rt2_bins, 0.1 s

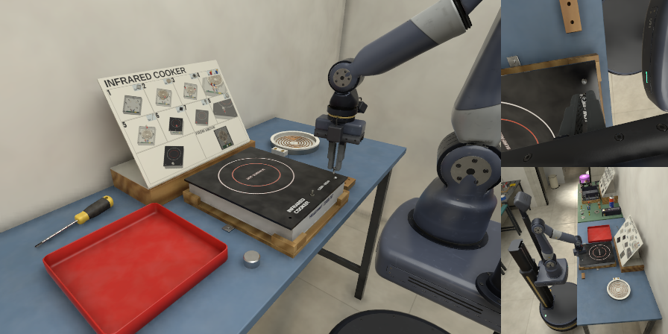R 328 52 110, -1 2 -100, -99 -13 1, 9. Base. Camera 43 746 466, 56 -69 -45, -78 -63 0

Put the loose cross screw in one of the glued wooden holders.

0 129 109 128 128 128 87 255 128 128 128
